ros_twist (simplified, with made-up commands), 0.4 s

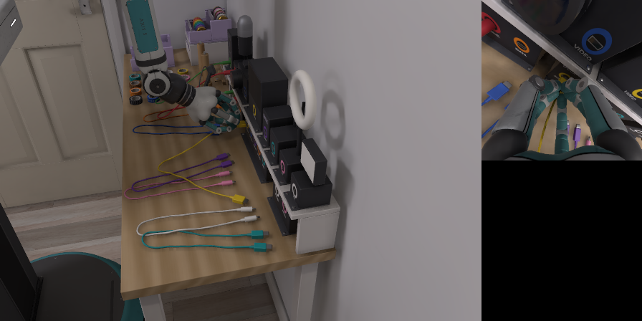R 660 94 71, 78 4 -62, -14 -96 -24, 10, tips 0 -13 145, 9 -3 144, 7 10 144, -8 12 144, -12 -5 145. Base. Camera 470 -896 682, 16 78 -60, 97 -22 -2

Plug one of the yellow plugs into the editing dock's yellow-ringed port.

twist: {linear: {x: 0.004, y: -0.001, z: -0.001}, angular: {x: 0.01, y: -0.41, z: -0.03}}
gripper: {position: 0.000}
thumb: {thumb_x: 0.000, thumb_y: 0.000, thumb_z: 0.000}
index: {index_x: 0.000, index_y: 0.000, index_z: 0.000}
middle: {middle_x: 0.000, middle_y: 0.000, middle_z: 0.000}
ring: {ring_x: 0.000, ring_y: 0.000, ring_z: 0.000}
little: {little_x: 0.000, little_y: 0.000, little_z: 0.000}
cmd_vel: {linear: {x: 0.000, y: 0.000}, angular: {z: 0.000}}
